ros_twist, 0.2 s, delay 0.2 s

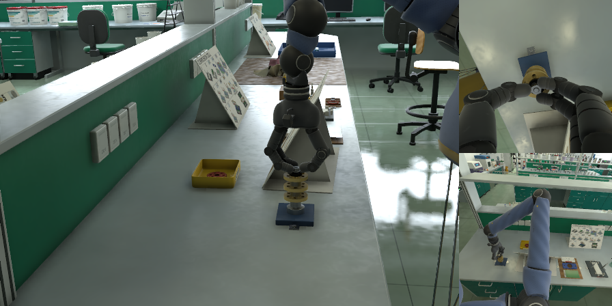R 584 -25 121, -1 0 -100, 84 -54 -1, 9, tips 0 -19 159, 15 13 161, -15 12 161. Camera 898 1280 590, -11 -95 -30, -99 12 -3

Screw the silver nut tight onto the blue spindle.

twist: {linear: {x: 0.004, y: 0.003, z: 0.002}, angular: {x: 0.00, y: 0.01, z: -1.80}}
gripper: {position: 0.000}
thumb: {thumb_x: 0.000, thumb_y: 0.018, thumb_z: -0.006}
index: {index_x: 0.000, index_y: -0.014, index_z: -0.007}
middle: {middle_x: 0.000, middle_y: -0.016, middle_z: -0.004}
